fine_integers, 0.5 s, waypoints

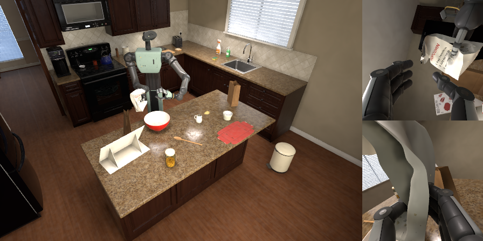R 687 -51 1198, 100 -8 -1, -8 -97 -25, 2, tips 0 -21 143, 23 -4 145, 0 -2 146, -23 -3 145. L 688 144 1282, 21 -94 26, -3 -28 -96, 40, tips 0 29 145, 23 -28 146, 0 -28 147, -23 -28 146. Base. Camera 2543 367 2303, -81 1 -59, 1 100 0
68701,-5063,119801,-21198,3581,-21275,158,0,-2133,14320,2303,-394,14492,0,-205,14604,-2303,-302,14489,68848,14438,128215,-2866,18207,-24093,3958,0,2929,14483,2303,-2753,14628,0,-2799,14664,-2303,-2765,14626,0,0,0

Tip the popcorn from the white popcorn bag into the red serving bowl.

68717,-5030,119825,-21198,3580,-21277,0,0,-1155,13998,2303,-828,14274,0,-857,14289,-2303,-748,14272,68840,14478,128180,-2887,18225,-24087,4006,0,2898,14466,2303,-2667,14655,0,-2808,14659,-2303,-2778,14623,5,36,9
